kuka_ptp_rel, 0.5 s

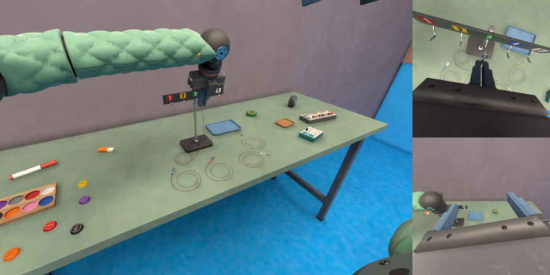R joints 31 77 34 133 -109 88 20, 496 -540 1376, 98 -6 -21, 0 -97 26, 110. L joints 108 -3 -89 85 -96 90 88, 723 -330 1073, 39 0 -92, 0 -100 0, 5. Torso joints 538. Camera 140 -49 1320, 76 -39 -52, -46 -89 0

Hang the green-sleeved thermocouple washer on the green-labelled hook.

L: PTP_REL {A1 -0.74, A2 -0.15, A3 -0.64, A4 -0.94, A5 -0.68, A6 -0.75, A7 -0.72}
L: GRIP(0.4)
